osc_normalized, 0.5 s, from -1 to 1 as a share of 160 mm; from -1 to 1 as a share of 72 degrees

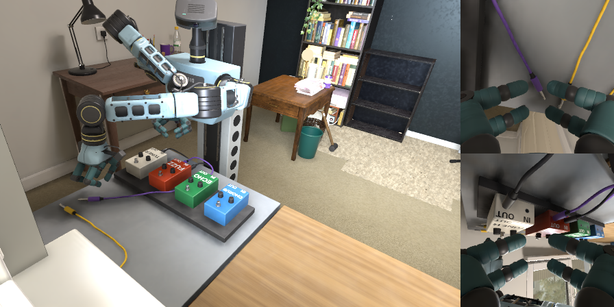R 348 157 849, 63 49 -60, -61 79 0, 23, tips 19 -20 109, 19 20 109, -19 20 109, -19 -19 109. L 627 161 802, 11 0 -99, 93 35 10, 19, tips 19 18 109, 19 -17 109, -19 -18 109, -19 18 109. Base. Camera 944 855 1324, -70 -51 -50, -62 78 6

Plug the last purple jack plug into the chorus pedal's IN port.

[0.000, -0.002, 0.000, 0.000, 0.000, 0.000, 0.58, 0.000, 0.000, 0.000, 0.000, 0.000, 0.000, 0.000, 0.000, 0.000, 0.000, 0.000, 0.000, 0.006, 0.000, -0.122, 0.013, 0.007, 0.163, 0.65, 0.000, 0.000, 0.000, 0.000, 0.000, 0.000, 0.000, 0.000, 0.000, 0.000, 0.000, 0.000, 0.000, 0.000, 0.000]
